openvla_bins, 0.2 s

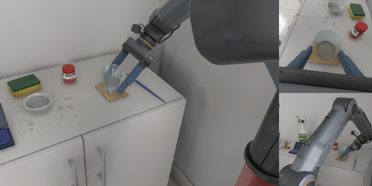R -92 -37 945, -63 77 11, -54 -53 65, 90. Camera 1367, 7 -81 -59

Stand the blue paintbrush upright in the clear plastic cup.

133 122 127 128 128 128 178
